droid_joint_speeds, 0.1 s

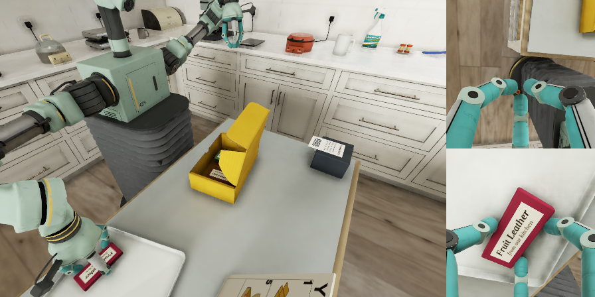R joints 104 88 -101 105 -126 113 -12, 360 -526 32, 0 0 -100, -99 13 0, 61, tips 0 -39 147, 32 20 147, -33 20 147. L joints 149 65 -101 108 -102 135 -59, 343 327 333, 18 -19 -97, 47 -85 25, 10, tips 0 13 146, 11 -7 146, -11 -7 146. Torso joints 227. Base. Camera 726 -570 555, -34 69 -64, 90 44 -1

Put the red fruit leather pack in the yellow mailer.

[0.00, 0.00, 0.00, 0.00, 0.00, 0.00, 0.00, 0.79, 0.000, 0.033, -0.010, -0.027, -0.023, -0.014, 0.028, -0.021, -0.010, 0.00, 0.00, 0.00, 0.00, 0.00, 0.00, 0.00, 0.93, 0.000, 0.000, 0.000, 0.000, 0.000, 0.000, 0.000, 0.000, 0.000, 0.000, 0.000, 0.000, 0.00]
